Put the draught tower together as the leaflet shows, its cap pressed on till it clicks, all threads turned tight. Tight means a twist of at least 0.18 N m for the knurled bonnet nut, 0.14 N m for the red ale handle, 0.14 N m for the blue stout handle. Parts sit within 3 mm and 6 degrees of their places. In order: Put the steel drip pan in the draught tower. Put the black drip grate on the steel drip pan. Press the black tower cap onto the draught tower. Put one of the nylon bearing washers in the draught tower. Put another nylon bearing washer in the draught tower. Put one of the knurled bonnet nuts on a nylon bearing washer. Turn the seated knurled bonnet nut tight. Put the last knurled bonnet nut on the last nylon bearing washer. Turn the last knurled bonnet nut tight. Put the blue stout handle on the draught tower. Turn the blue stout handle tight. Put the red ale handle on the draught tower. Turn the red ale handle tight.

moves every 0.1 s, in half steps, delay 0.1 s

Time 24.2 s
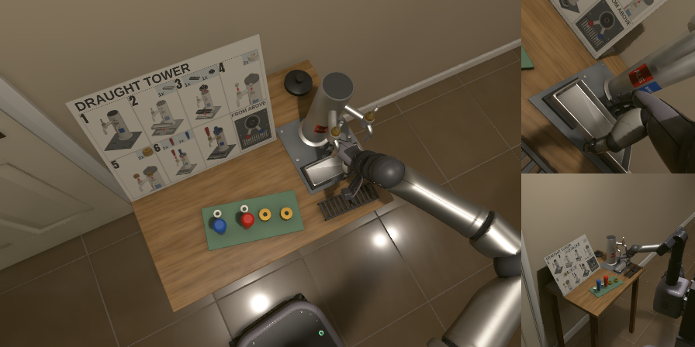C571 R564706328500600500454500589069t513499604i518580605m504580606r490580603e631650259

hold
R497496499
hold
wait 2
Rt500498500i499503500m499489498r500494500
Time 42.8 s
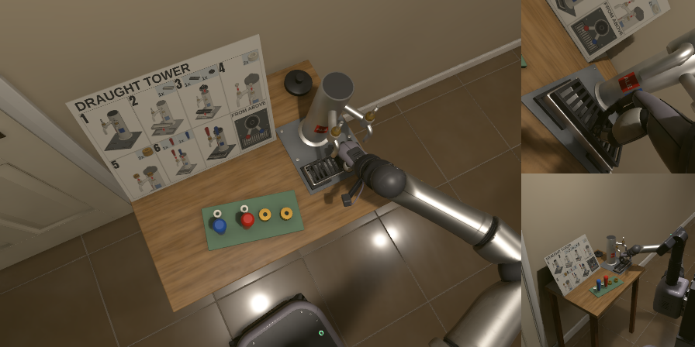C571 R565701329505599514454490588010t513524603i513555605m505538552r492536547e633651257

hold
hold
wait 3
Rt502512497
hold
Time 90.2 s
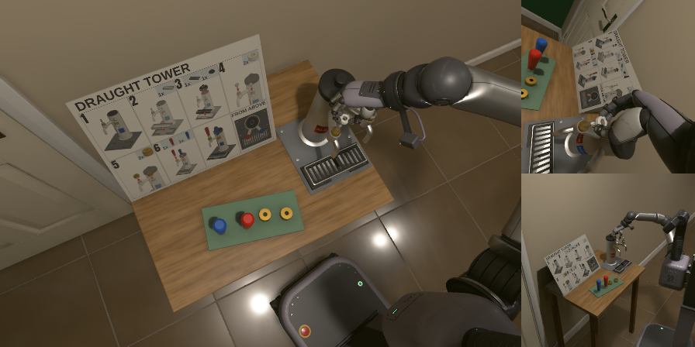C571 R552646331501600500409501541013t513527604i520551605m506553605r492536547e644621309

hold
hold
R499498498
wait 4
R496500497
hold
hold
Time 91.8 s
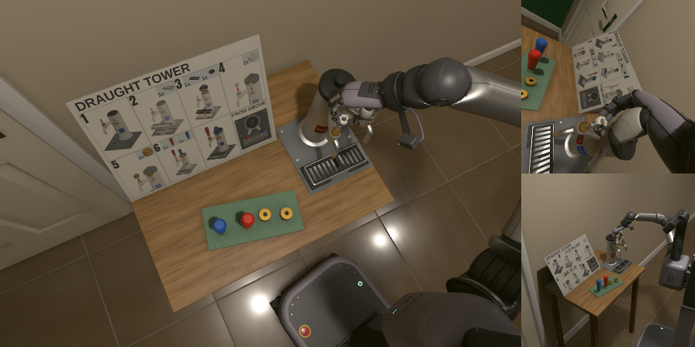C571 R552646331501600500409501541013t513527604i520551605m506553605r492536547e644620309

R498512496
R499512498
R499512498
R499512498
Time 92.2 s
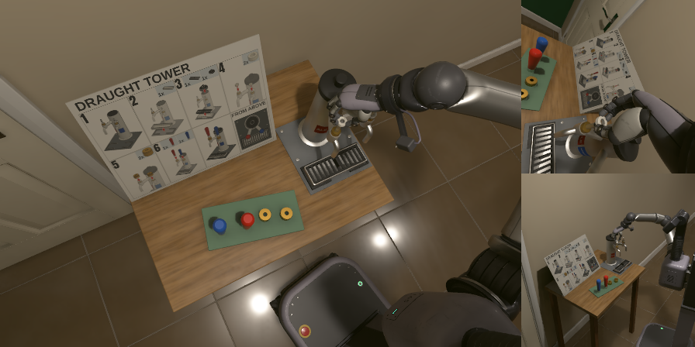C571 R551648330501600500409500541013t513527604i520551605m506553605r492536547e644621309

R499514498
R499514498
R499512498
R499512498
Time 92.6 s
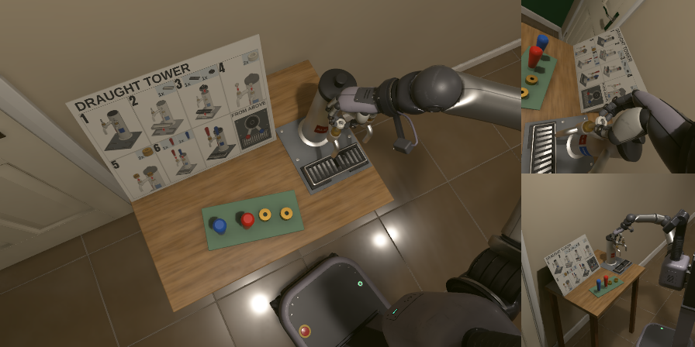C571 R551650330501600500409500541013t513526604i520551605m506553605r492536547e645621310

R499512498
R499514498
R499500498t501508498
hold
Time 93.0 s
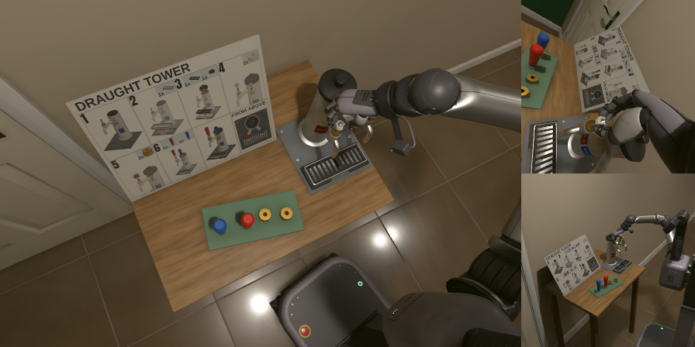C571 R551652330501600500409501541013t513526604i520551605m506553605r492536547e645622310

hold
R498494496t500508498
hold
hold
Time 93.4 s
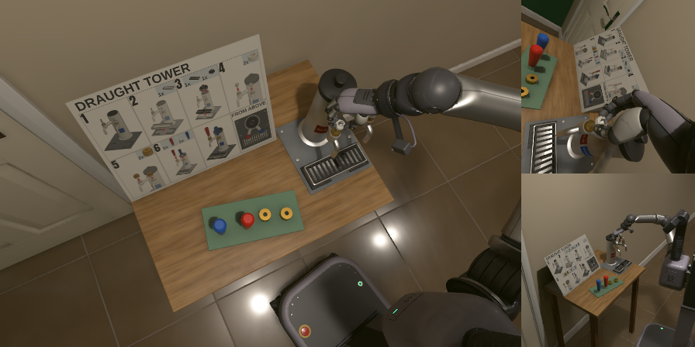C571 R551651330501600500409500541013t513526604i520551605m506553605r492536547e645622310

hold
R499496498
R501494497
hold
hold
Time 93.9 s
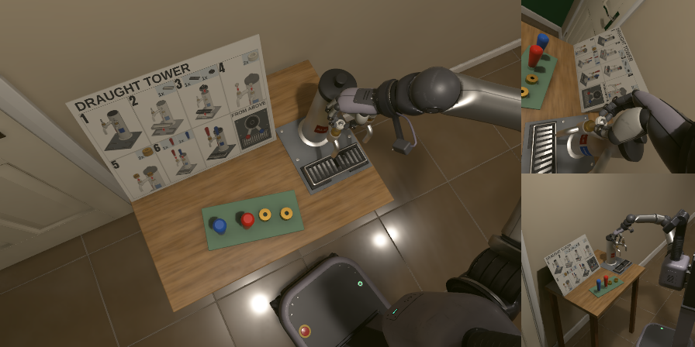C571 R551651330501600500409500541013t513527604i520551605m506553605r492536547e645622310

hold
R499498498
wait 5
R499502498
R499506498
R499510498
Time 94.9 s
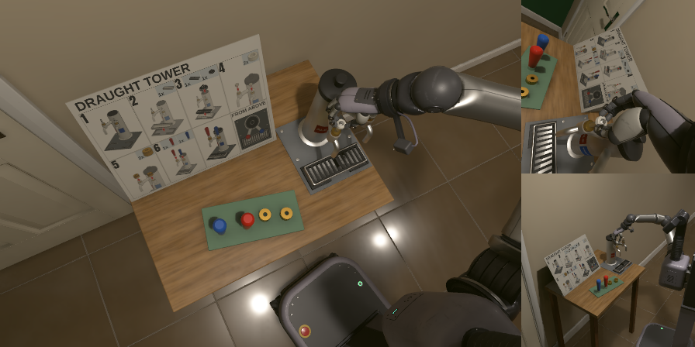C571 R552651330501600500409500541013t513527604i520551605m506553605r492536547e645621309

R499512498
R499514498
R499514498
R499514498
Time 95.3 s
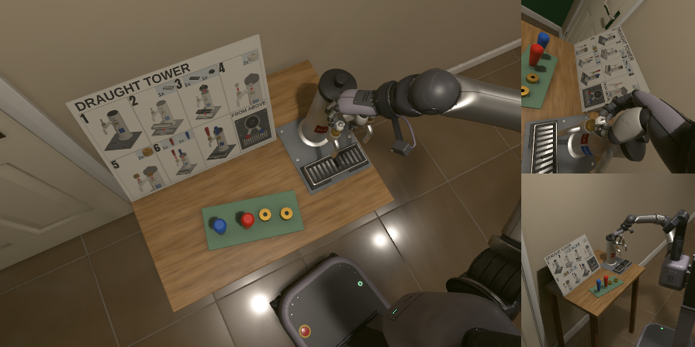C571 R552653330501600500409501541013t513527604i520551605m506553605r492536547e645622310

R499512498
R499512498
R499512498
R499514498
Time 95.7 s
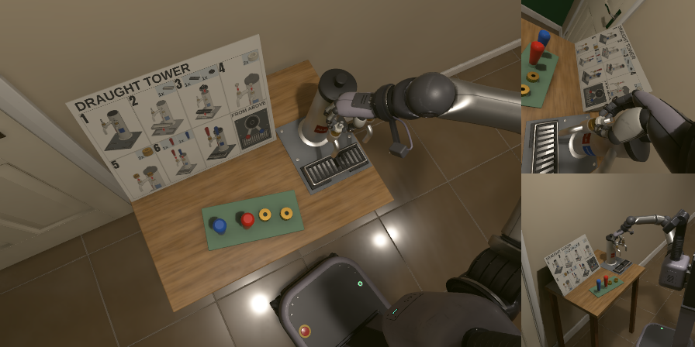C571 R552655330501600500409501541013t513527604i520551605m506553605r492536547e646623310

R499514498
R499510498
R499506498
hold
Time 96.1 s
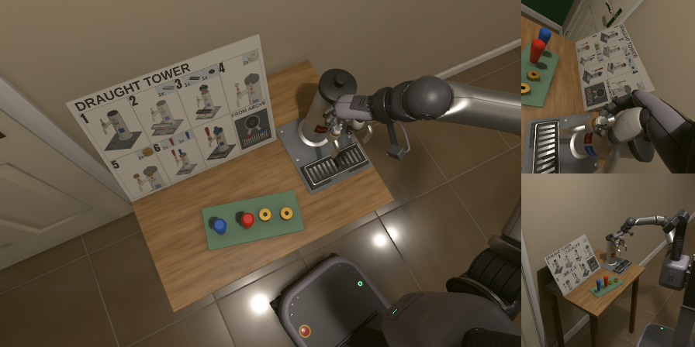C571 R552657331500600500409500541013t513527604i520551605m506553605r492536547e646623310

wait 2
Rt501506499i500499500m500497499
R499498498t500502500m500499500
Rt500499500i500501500m500501500
R499496498t500498500i500502500m500502500
R499488498t500497500i500504500m500503500
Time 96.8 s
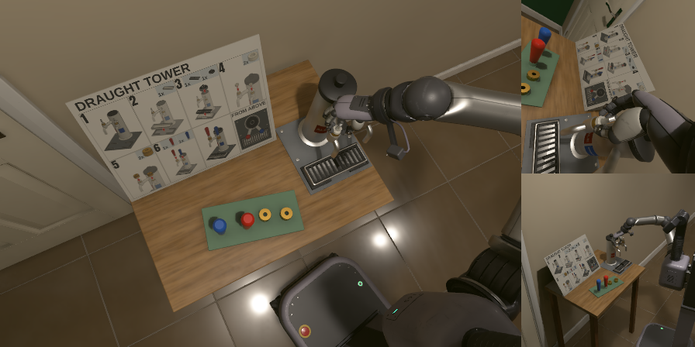C571 R552657331500600500409500541015t513526604i520552605m506554606r492536547e646623310

R499476498t500496500i500505500m500505500
R498454496t500491500i500510500m500509500r500499504
R498438496
R498446496t500494500r500499504
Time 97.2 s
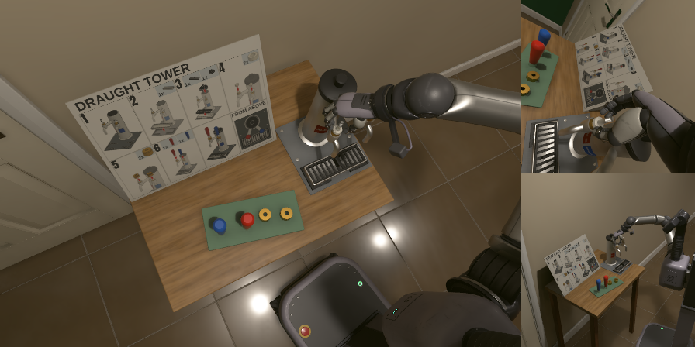C571 R552654331501600500409501541025t513521604i520557605m506559606r492536548e646622310

Rt500497500i500503500r500499505
hold
hold
Rr500500502
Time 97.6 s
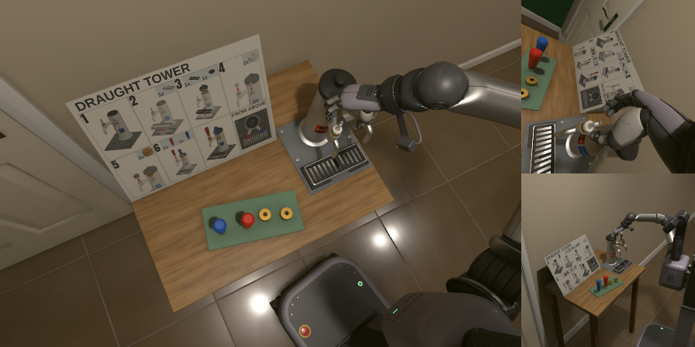C571 R552648330501600500409501541036t512515604i520564605m506564606r492534554e645620309

hold
R494500494500502500500t500499500
R489504483500506500500
R477512465500514500500t500499500i500501500m500501500e486490496
R462522441500522500500e475478491
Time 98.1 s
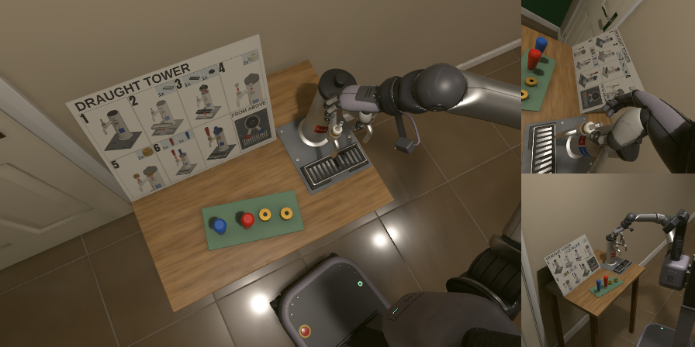C571 R551648329500600500409500542037t512514604i520564605m506564606r492534556e644620308

R449540423500530500500t500499500m500502500e460468485
R446564416500538500500i500501500e448460480
R447588415501542502500t500498500i500502500e438460477
R453604421501542502500e426462476
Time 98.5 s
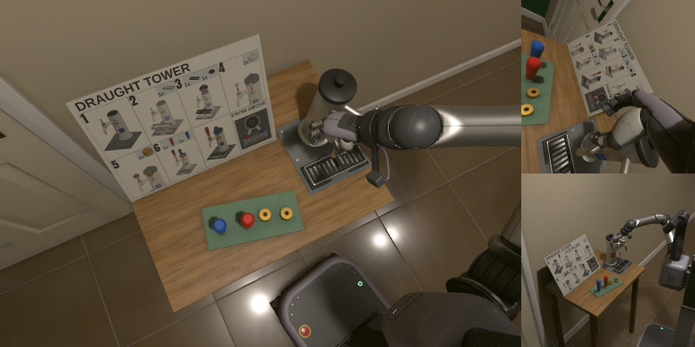C571 R543655317501600500418501558039t512514604i520565605m506566606r492534556e639615306

R457612425501542502500t500498500m499501500e414466476
R460616431500542500500e400474474
R462618434500542500500i500501500m500502500e390482473
R463618436500540500500t500499500e380494471
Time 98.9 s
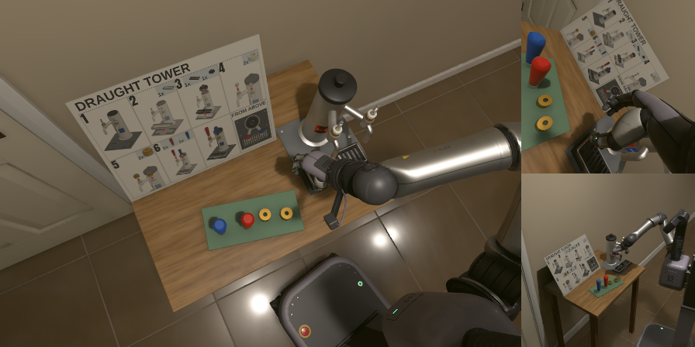C571 R536674306501600500434500575042t512512604i520567605m505567606r492534556e625609302

R467608443501538502500e385504471
R473592451499532503500
R481570465499526503500
R488546477499516503500
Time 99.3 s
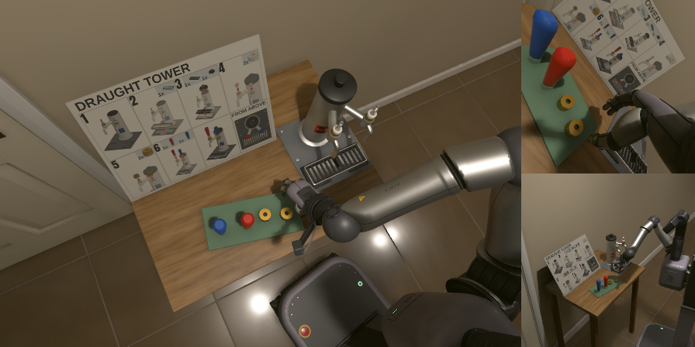C571 R531692297500600500451500587044t512511604i520567605m506568606r492534556e606609298

R493526488500510500500
hold
hold
R501500497
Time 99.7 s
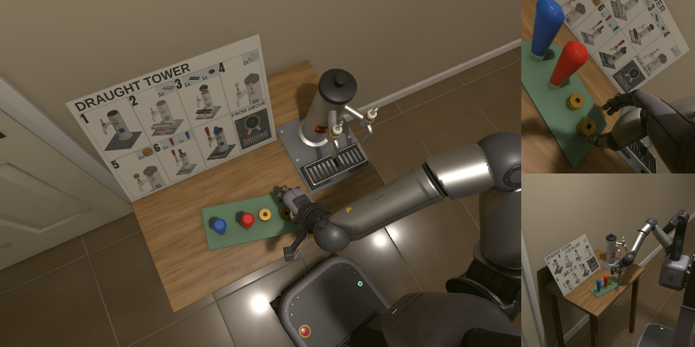C571 R530696295500600500457500590044t512511604i520567605m506568606r492534556e599611296

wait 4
R499506498
R501516497
R501530497
R502538499
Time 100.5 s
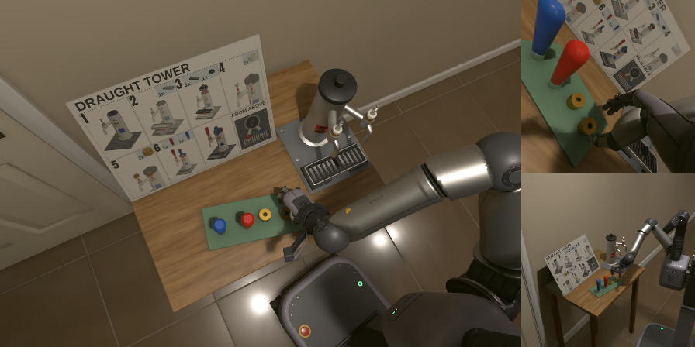C571 R530697294500600500457500590044t512511604i520567605m506568606r492534556e599611296

R502542499
R500540500
R501534497e483518507
R500526500t500505500i500496500m500495500
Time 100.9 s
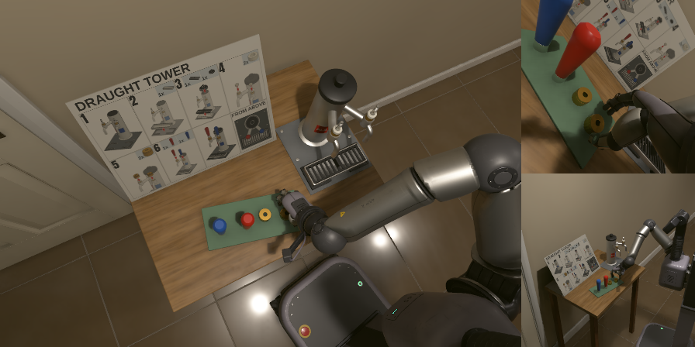C571 R530704294500600500457500590044t512511604i520567605m506568606r492534556e595613296

R499516498t500508500i500492501m500491500
Rt501505499i499498500m500497499r500500499
R499502498t500502500i500498500m500497500r500499500
Rt500503500i500495500m500495500
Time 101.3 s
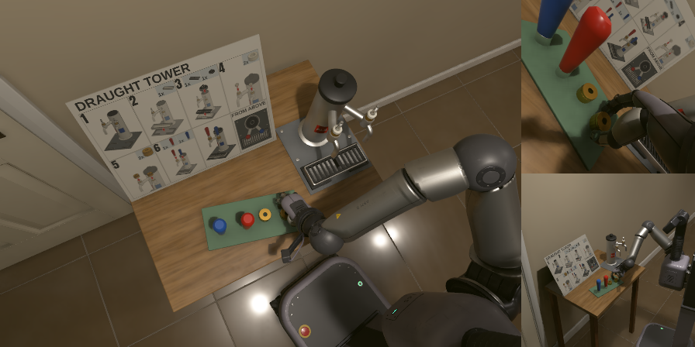C571 R530707294500600500457500590032t512517604i520562606m506562605r492534556e594615297

Ri500495500m500495500
Rt500504500i500495500m500496500
Rt500501500i500499500r500501500
Rt501507499i500497499m500496499r500501499
Rt501512497i499494498m499493497r500500497
Rt501514496i499493498m499492497
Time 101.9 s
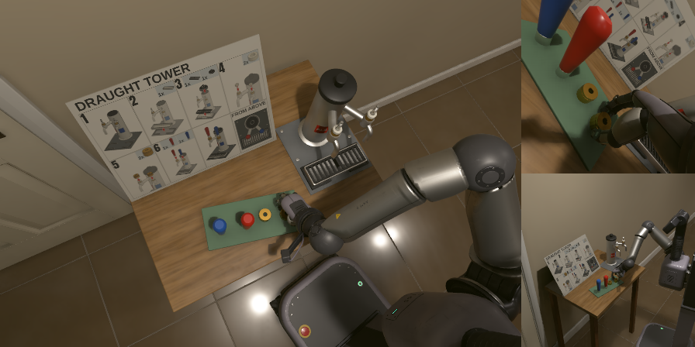C571 R530707294500600500457500590028t513519605i520559606m506559606r492534555e594615297

Rt501514496i499493498m499492497r500500497
Rt500510498i499495499m500494498r500500498
Rt500509498r500500498
Rr500500498
Rr500500498
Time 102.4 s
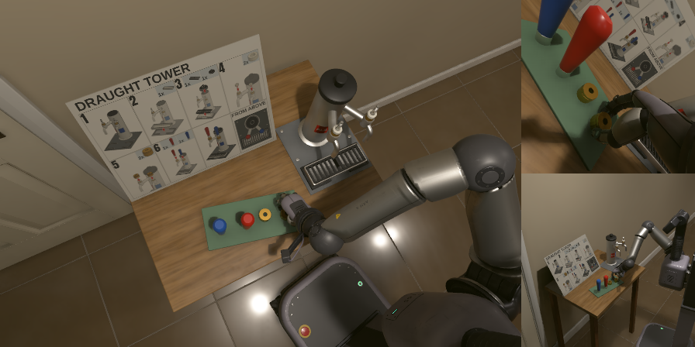C571 R530708294500600500457500590026t513520604i520557605m505558605r492534551e594615297

hold
R502492499i500496499r500500498
R502482499
R504466500500494500500
R509450504500482500500
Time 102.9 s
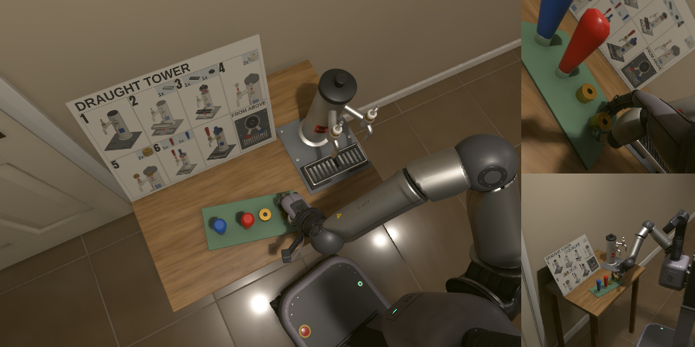C571 R530706294500600500457500590026t513519604i520557605m505558605r492534549e594615297

R519438510500470500500t500510498r500501499
R530432518500460500500t500511497i499495499
R541430521500454500500t500513497i499494499m500493498
R547428525500452500500t501514497m500492498r500501499e625490530
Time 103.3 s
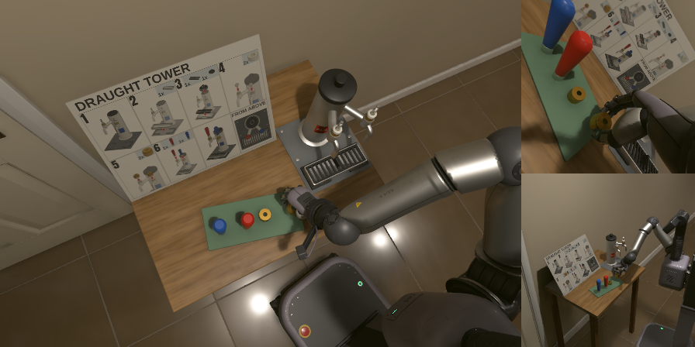C571 R533696296500600500442500581026t512520604i520557605m505558605r492535548e604610298

R551426527500452500500
R554426528500452500500
R555428530500450500500r499501500
R556428531500450500500
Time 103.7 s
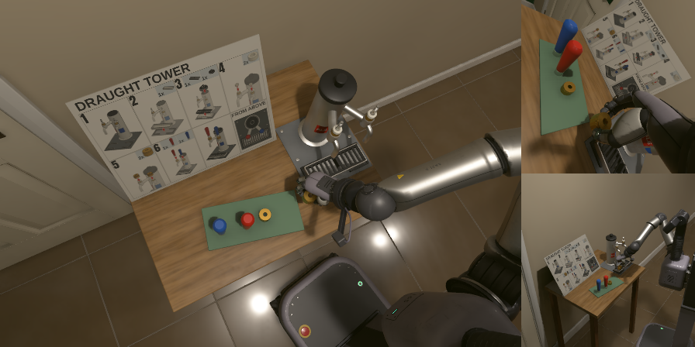C571 R542685301500600500422500563025t512520604i520557605m505558606r492535547e625609302

R556428531500450500500
R556428533500452500500
R555430534500452500500
R556430536502450499500
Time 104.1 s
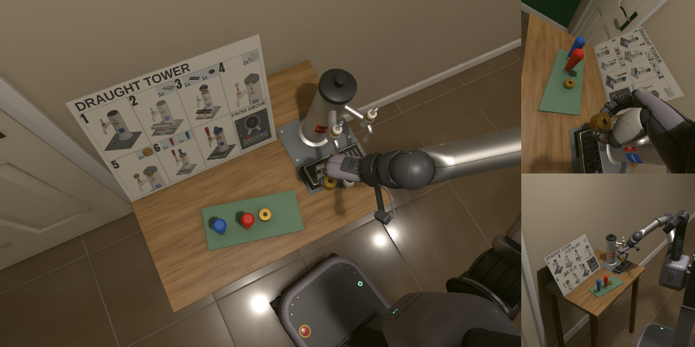C571 R551673307500600499408500539025t512520604i520557605m505558606r491536547e645616305

R555432539502450499500
R554434541502450499500
R551436548500450500500t501512497m500493497
R546438552500450500500
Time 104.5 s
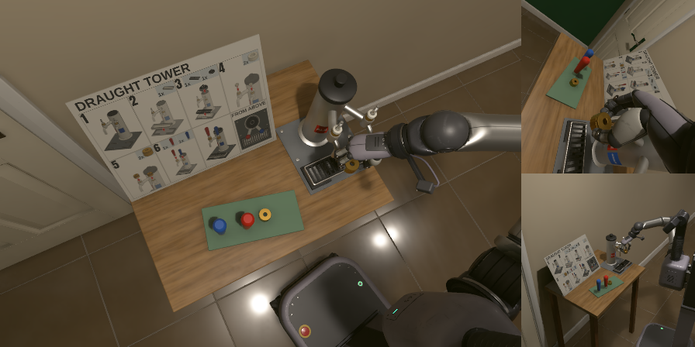C571 R560662313500600500401500512025t512520604i520557605m505558606r491536547e657625307

R540440558500450500500
R532442564502450499500t501513497
R528446569502450499500
R523450572502452499500t502514497m499492498
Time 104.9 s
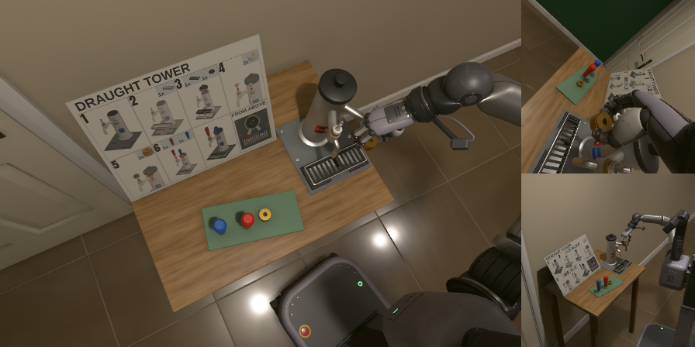C571 R567652323500600500401500484026t512520604i520557605m506558605r491536547e658629308

R520458571500454500500
R517466566500456500500
R513476554500462500500
R510484540502470499500
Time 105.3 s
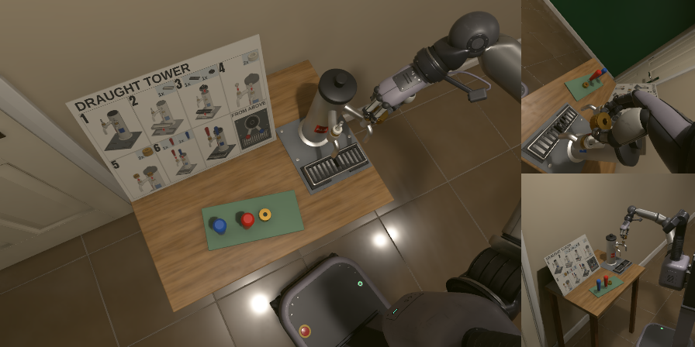C571 R571646335500600499409499459025t513520604i520557605m505558606r491536547e651627311

R505490527502480499500t501513497m500493498
R504494516502488499500t500512497
R502498508i499495499
hold
